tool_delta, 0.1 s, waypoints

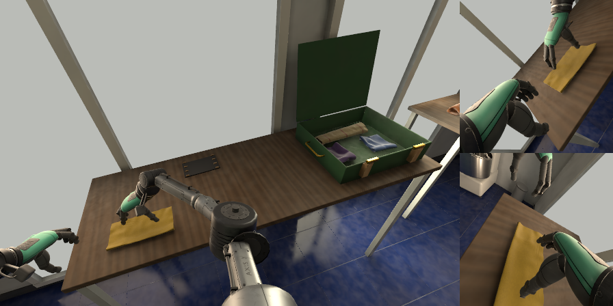R -378 651 444, -1 100 0, -100 -1 -1, 96, tips 15 -12 123, 21 106 124, 4 106 125, -13 107 122, -28 104 102. L -543 603 305, 2 99 13, -11 13 -99, 65, tips 15 -7 124, 21 -87 125, 4 -87 126, -13 -87 122, -28 -89 109. Base. Camera 700, -5 63 77, 100 8 0

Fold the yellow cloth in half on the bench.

R506506503498500488499t500500500i500500500m500500500r500500500l500501500 L497518496503501503501t500501500i500500500m500500500r500500500l500500500 B500500500
